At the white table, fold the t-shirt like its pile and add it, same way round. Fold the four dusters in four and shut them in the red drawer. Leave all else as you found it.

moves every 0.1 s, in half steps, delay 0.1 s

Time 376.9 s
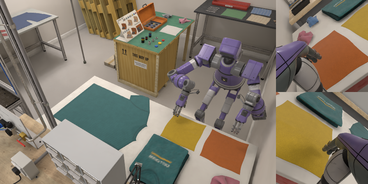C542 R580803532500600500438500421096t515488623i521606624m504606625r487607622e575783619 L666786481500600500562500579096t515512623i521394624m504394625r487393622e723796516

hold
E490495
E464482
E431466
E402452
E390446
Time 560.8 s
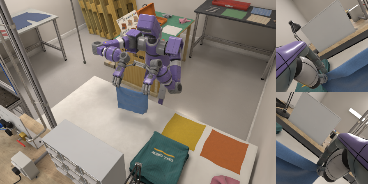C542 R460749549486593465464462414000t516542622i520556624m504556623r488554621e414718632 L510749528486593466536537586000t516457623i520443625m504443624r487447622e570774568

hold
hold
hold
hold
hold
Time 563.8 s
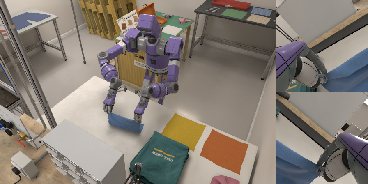C542 R444783510490596476463474411000t516543622i520556624m504556623r488554621e428732613 L494783490490596475537527589000t516457623i520443625m504443624r487447622e562772567

R494518485 L494518485502500499500
R497508493500500500500 L497510493
hold
hold
hold
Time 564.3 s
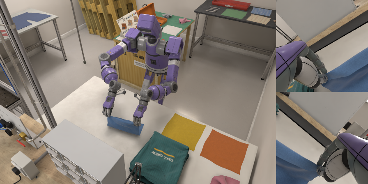C542 R443785508490597476463474411000t516543622i520556624m504556623r488554621e429734612 L493785487490597476537526589000t516457623i520443625m504443624r487447622e561771567

hold
L500500500
R501502502502500499500 L501502502502500499500
R502508506506500498500 L502506506506500498500
R505514509509500497500 L505512513509498497500
R508520516513498495500 L507520519513498495500
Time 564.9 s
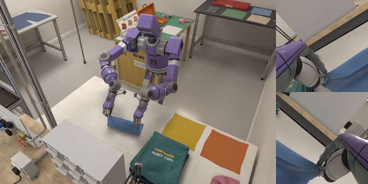C542 R444786509491597479463477410000t516543622i520556624m504556623r488554621e430734611 L494786488491597479537523590000t516457623i520443625m504443624r487447622e561771567

R510526522517498494500e500496500 L511528524517498494500
R509532524520498490500e501496497 L512532527521498492500
R511532524522498492500 L513532529522498492500
R512532526522498492500 L514532531522498492500
R512532527522498492500 L514532533524498491500e504500499
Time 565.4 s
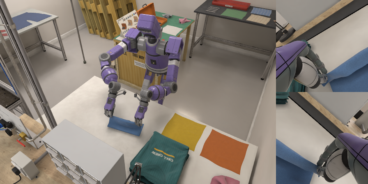C542 R446794515497600494463493407000t516543622i520556624m504556623r488554621e430733611 L497793495497600494536507593000t516457623i520443625m504443624r487447622e560772568

R512532527524496491500 L514534533524498491500e505496496
R511534524524496491500 L512534527524498491500e505490492
R508536516524498491500 L509536518524498491500e500484487
R503538509522500492500 L505536509522498492500e490484489
R500536500517500494500 L501536502517498494500
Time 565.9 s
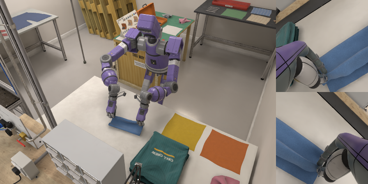C542 R450804523507598518466519408000t516543622i520556624m504556623r488554621e435737607 L501804504506598518534481592000t516457623i520443625m504443624r487447622e560770566

R499534496511500496500 L499534496511500496500
R497528493 L497526491
R497516491 L497518491
hold
R500502500
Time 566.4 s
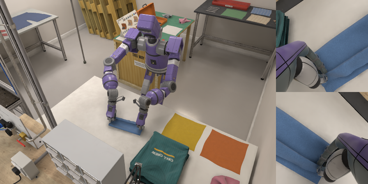C542 R449810521509597524467526409000t516543622i520556624m504556623r488554621e440740604 L500811503509597525533474591000t516457623i520443625m504443624r487447622e557768565

hold
hold
R501500502498500501500 L501500502498500501500
R501500504494500502500 L502500506494500502500
R503500507491500503500 L503500509491500503500
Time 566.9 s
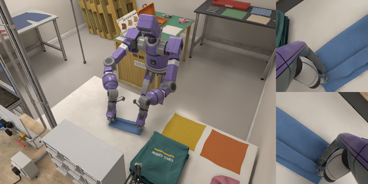C542 R449811522509597524467525409000t516543622i520556624m504556623r488554621e439740605 L500810503509597524533475591000t516457623i520443625m504443624r487447622e558769566

R502500512489500504500 L505500513489500504500
R504502516487500505500 L506502515487498505500
R506502515487500505500 L506502515487498505500
R506500515487500505500e477494519 L504500516487500505500
R505500513487498505500 L505500513487500505500
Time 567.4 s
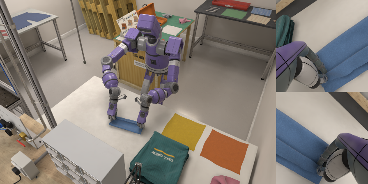C542 R450811524505599513466514407000t516543622i520556624m504556623r488554621e433740610 L501811506504599513533486593000t516457623i520443625m504443624r487447622e564775570

R503500509491498503500 L504500511491500503500
R503502507494500500500 L501502508494500502500
L501500504
R501500502498500501500
hold
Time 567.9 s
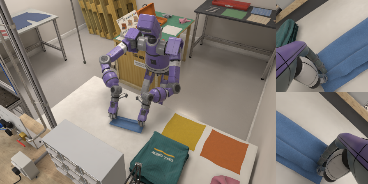C542 R451811526502600505466505406000t516543622i520556624m504556623r488554621e429740614 L502811508502600505534494594000t516457623i520443625m504443624r487447622e568779573

hold
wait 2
Lt501492497i500507498
R501500502 L501500502t500499499i500503499m501500500r500497500
R501500504t500502500i500497500m500501501r500501500 L501500504t499506501i500499500m500498501r500493500
R501498504t500494502i500502501m500504502r500506500 L501500504t499508501i500497500m500497501r500493500
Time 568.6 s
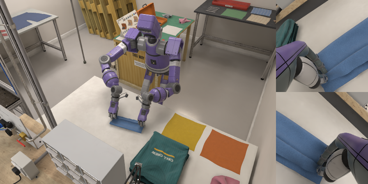C542 R451811527502600505466505406000t516542622i520557624m504556623r488555621e429740614 L502811509502600506534494594001t516459623i521443625m504443624r487444621e568779573

R501498504t499489503i501506501m500507502r500509500 L501498504t499512502i500493501m500494501r500492500
R501498504i501505501m500504501r500506500 L501498504t500506501i500496501m500497501r500497500
R501500504t499490501i500508500m500506500r500507500 L501500504t500507500i500494500m500494500r500494500
R501500504t500497500i500502500m500501500r500501500 L501500504t500501500i500499500m500499500r500498500
R501500504t500494500i500506500m500506500r500506500 Lt500506500i500494500m500494500r500494500
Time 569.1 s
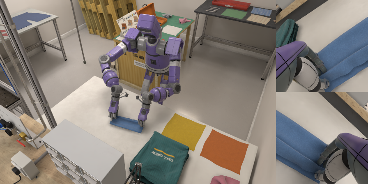C542 R452810528502600505466505406020t515530624i521564625m504564625r488565621e428740615 L503810510502600505534494594020t515470624i521436625m504436625r487435621e569780574

R501498504t500495500m500505500 L501498504
R501492504i500504500 L502492506r500496500
R504482505 L503484507
R503474507 L503474507
R501468508 L503466507498502501500
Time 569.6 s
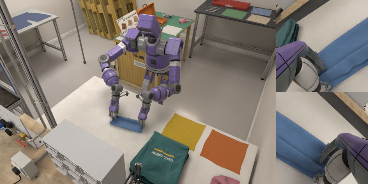C542 R452808529502600505466505406029t514525624i521569625m504569625r488569621e427739615 L503808511502600505534494594028t515475624i521431626m504431626r487431621e569780574

R497464510496502501500 L501464504494506502500
R491462510491506503500 L500464500491510503500
R481466513489506504500 L499464498491512503500
R474468516491506503500e477482525 L499468496491514503500
R468470518491506503500e476480528 L497470491491514503500
